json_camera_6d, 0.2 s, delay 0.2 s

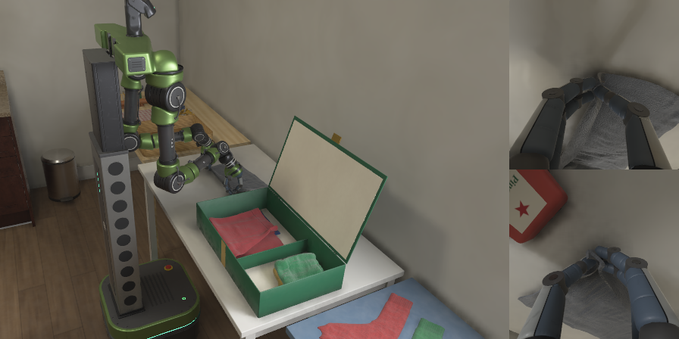R -108 108 2236, -4 88 47, -99 -9 8, 0, tips 0 -4 145, 12 10 148, -12 16 144. L -257 -16 2457, -5 88 46, 68 -31 66, 0, tips 0 9 145, 12 -6 146, -12 -6 146. Base. Camera 1185, 5 -88 -47
{"right": {"position": [-0.108, 0.108, 2.236], "rotation": [-0.112, 0.461, -0.881, -0.993, -0.087, 0.080], "gripper": 0.000, "thumb": [0.000, -0.004, 0.145], "index": [0.012, 0.010, 0.148], "middle": [-0.012, 0.016, 0.144]}, "left": {"position": [-0.257, -0.016, 2.457], "rotation": [-0.733, -0.347, 0.585, 0.678, -0.313, 0.665], "gripper": 0.000, "thumb": [0.000, 0.009, 0.145], "index": [0.012, -0.006, 0.146], "middle": [-0.012, -0.006, 0.146]}, "base": [0.000, 0.000, 0.000]}

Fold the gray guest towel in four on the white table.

{"right": {"position": [-0.109, 0.109, 2.236], "rotation": [-0.117, 0.459, -0.881, -0.992, -0.090, 0.085], "gripper": 0.000, "thumb": [0.000, 0.012, 0.134], "index": [0.012, -0.006, 0.138], "middle": [-0.012, 0.007, 0.141]}, "left": {"position": [-0.257, -0.015, 2.457], "rotation": [-0.734, -0.347, 0.584, 0.678, -0.313, 0.665], "gripper": 0.000, "thumb": [0.000, -0.008, 0.134], "index": [0.012, 0.005, 0.139], "middle": [-0.012, 0.005, 0.139]}, "base": [0.000, 0.000, 0.000]}
